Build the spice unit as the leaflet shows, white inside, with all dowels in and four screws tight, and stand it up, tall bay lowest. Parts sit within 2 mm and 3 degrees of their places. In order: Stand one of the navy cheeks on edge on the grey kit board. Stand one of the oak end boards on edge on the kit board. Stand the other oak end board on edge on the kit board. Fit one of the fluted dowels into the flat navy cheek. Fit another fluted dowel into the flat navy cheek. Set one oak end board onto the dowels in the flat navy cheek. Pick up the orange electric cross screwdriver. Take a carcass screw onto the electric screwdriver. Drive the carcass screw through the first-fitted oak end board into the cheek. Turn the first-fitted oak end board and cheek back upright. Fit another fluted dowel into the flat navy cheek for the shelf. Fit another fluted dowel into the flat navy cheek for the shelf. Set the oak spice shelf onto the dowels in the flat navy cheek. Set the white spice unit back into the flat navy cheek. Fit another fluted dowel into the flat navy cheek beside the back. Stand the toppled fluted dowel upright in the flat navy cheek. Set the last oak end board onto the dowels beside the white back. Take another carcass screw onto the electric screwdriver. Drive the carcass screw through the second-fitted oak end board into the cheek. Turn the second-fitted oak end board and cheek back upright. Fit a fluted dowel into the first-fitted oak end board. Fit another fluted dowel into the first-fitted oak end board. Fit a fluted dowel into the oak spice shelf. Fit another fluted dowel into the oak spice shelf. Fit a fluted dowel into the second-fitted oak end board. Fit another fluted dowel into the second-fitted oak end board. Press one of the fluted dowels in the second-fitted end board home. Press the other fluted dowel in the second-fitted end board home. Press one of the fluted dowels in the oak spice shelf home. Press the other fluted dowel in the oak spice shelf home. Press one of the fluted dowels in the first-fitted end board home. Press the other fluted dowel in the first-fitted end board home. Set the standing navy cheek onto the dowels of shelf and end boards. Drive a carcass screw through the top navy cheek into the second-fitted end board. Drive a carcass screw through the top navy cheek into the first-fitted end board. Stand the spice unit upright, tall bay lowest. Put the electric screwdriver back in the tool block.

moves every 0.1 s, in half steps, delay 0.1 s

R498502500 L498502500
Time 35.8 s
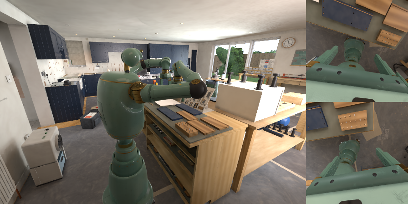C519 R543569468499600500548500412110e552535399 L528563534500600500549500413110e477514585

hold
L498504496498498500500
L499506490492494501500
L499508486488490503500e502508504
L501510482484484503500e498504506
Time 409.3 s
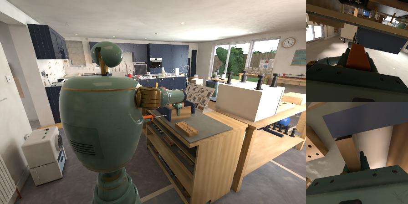C519 R561630532515599506464500593018e546560459 L491626507594500535465500594042e373599493

L508500503
L506502502
L504502502
L502502500
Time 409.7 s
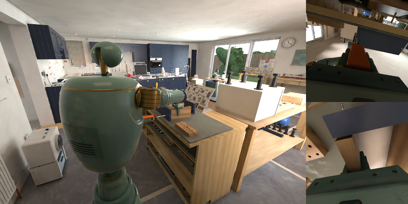C519 R561630532515599506464500593018e546560459 L493626508594500535465500594042e375599493

hold
hold
hold
hold
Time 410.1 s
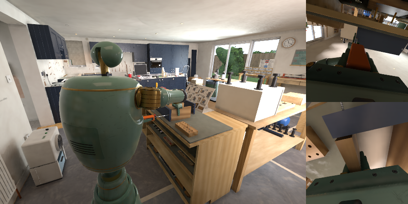C519 R561630532515599506464500593018e546560459 L494626508594500535465500594042e375599493

L500500500
hold
L502500500
L504500500
L506500500
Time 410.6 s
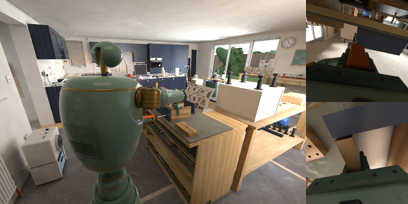C519 R561630532515599506464500593018e546560459 L494626508594500535465500594042e376599493

L506502502
L506502502
L506500500
L506500500
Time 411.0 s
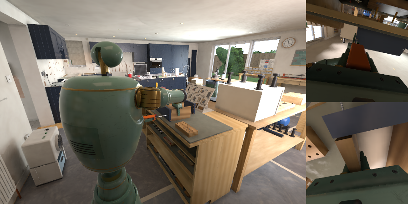C519 R561630532516599506464500593018e546560459 L496626509594500535465500594042e377599493

L508502503
L508502505
L508500503
L510500501
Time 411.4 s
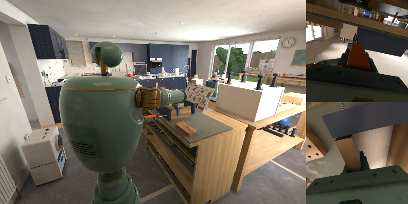C519 R561630532515599506464500593018e546560459 L498626509594500535465500594042e379599493

L510500503
L510502503
L508502503
R498500498500500500500 L498500498
